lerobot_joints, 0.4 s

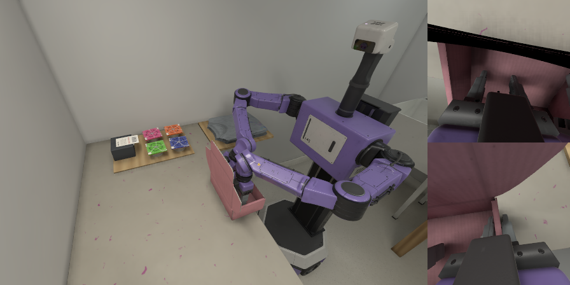R joints 94 42 73 112 -107 -86 104, 565 -140 845, 60 -9 -79, 0 -99 12, 18. L joints 92 15 81 81 -59 -101 97, 528 17 844, 4 5 -100, -1 -100 -5, 51. Torso joints 671. Base. Camera 864 459 1562, -33 -72 -61, -92 39 3
{"right_j1.pos": 93.8, "right_j2.pos": 41.5, "right_j3.pos": 73.2, "right_j4.pos": 111.9, "right_j5.pos": -106.5, "right_j6.pos": -85.6, "right_j7.pos": 103.8, "right_grip.pos": 19, "left_j1.pos": 92.1, "left_j2.pos": 15.3, "left_j3.pos": 81.4, "left_j4.pos": 81.1, "left_j5.pos": -58.7, "left_j6.pos": -101.2, "left_j7.pos": 96.7, "left_grip.pos": 54, "t1.pos": 671.4, "forward.pos": 0.0, "left.pos": 0.0, "turn_left.pos": 0.0}

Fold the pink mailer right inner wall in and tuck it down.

{"right_j1.pos": 92.4, "right_j2.pos": 40.9, "right_j3.pos": 72.0, "right_j4.pos": 111.1, "right_j5.pos": -109.6, "right_j6.pos": -85.1, "right_j7.pos": 105.0, "right_grip.pos": 17, "left_j1.pos": 96.3, "left_j2.pos": 18.1, "left_j3.pos": 75.6, "left_j4.pos": 90.9, "left_j5.pos": -67.5, "left_j6.pos": -104.3, "left_j7.pos": 105.1, "left_grip.pos": 9, "t1.pos": 671.7, "forward.pos": 0.0, "left.pos": 0.0, "turn_left.pos": 0.0}
